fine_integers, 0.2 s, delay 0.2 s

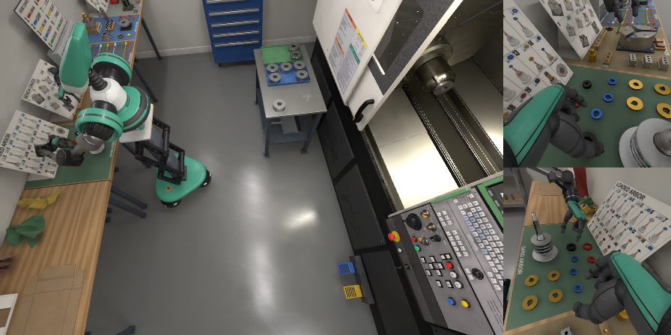R 487 -301 196, -41 29 -86, 58 81 0, 28, tips 15 17 124, 15 77 125, 6 44 74, -10 40 66, -21 39 59. L 515 -14 101, -41 -28 -87, -59 80 2, 46, tips 15 -5 125, 15 -88 126, 6 -44 74, -10 -41 66, -21 -39 60. Base. Camera -684 943 1361, -4 -43 -90, -99 13 -2
48664,-30085,19602,-8040,-25038,-2133,2835,1528,1677,12412,1528,7662,12541,642,4362,7443,-987,4022,6597,-2115,3878,5928,51523,-1353,10123,8287,-25027,1984,4601,1518,-513,12460,1486,-8849,12577,633,-4379,7418,-1010,-4058,6571,-2150,-3895,5978,0,0,0

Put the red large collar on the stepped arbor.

48644,-30115,19601,-8040,-25040,-2130,2829,1537,1657,12437,1534,7711,12510,643,4404,7439,-994,4020,6584,-2100,3947,5886,55601,-806,7758,14764,-22440,3713,4626,1532,-488,12460,1483,-8863,12576,635,-4380,7427,-1014,-4062,6579,-2125,-3895,5984,4,-12,0
